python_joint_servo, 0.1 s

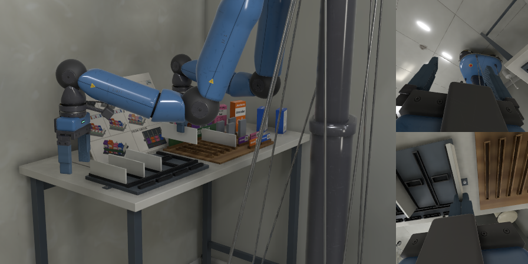R joints 19 -2 104 -1 -102 5, 406 -328 111, 0 -1 -100, -40 -92 1, 5. L joints 15 13 97 0 -110 -15, 494 328 175, 0 0 -100, 0 -100 0, 94. Torso joints 832. Base. Camera -177 1686 640, 24 -94 -25, -97 -25 0
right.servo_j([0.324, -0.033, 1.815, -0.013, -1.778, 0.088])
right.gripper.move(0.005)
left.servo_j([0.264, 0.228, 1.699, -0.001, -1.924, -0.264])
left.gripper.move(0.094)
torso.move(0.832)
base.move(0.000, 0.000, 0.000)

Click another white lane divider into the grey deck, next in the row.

right.servo_j([0.175, 0.001, 1.774, -0.005, -1.772, 0.239])
right.gripper.move(0.000)
left.servo_j([0.264, 0.228, 1.698, 0.000, -1.923, -0.264])
